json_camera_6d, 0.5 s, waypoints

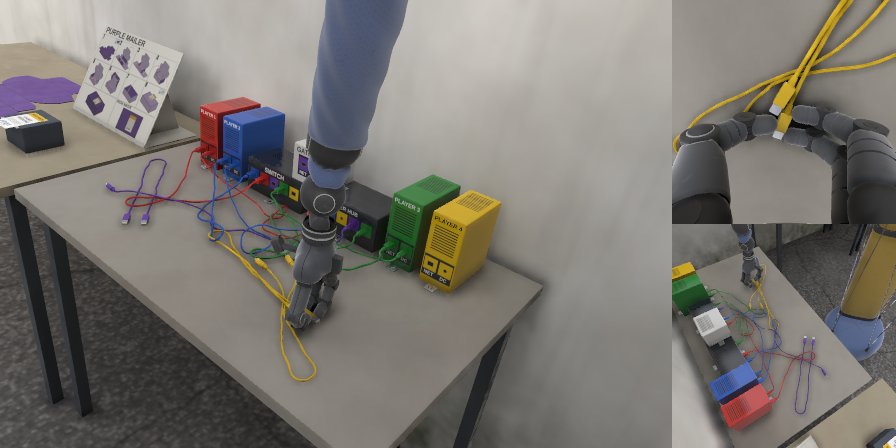R -51 178 1035, -11 86 49, 40 -41 82, 11, tips 0 -19 158, 15 18 159, -15 11 159. Base. Camera 673, 11 -86 -50
{"arm": {"position": [-0.051, 0.178, 1.035], "rotation": [-0.911, -0.287, 0.295, 0.395, -0.412, 0.821], "gripper": 0.011, "thumb": [0.000, -0.019, 0.158], "index": [0.015, 0.018, 0.159], "middle": [-0.015, 0.011, 0.159]}, "base": [0.000, 0.000, 0.000]}

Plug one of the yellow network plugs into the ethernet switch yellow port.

{"arm": {"position": [-0.028, 0.180, 1.023], "rotation": [-0.911, -0.289, 0.295, 0.396, -0.410, 0.821], "gripper": 0.000, "thumb": [0.000, -0.009, 0.153], "index": [0.015, 0.011, 0.155], "middle": [-0.015, 0.002, 0.155]}, "base": [0.000, 0.000, 0.000]}
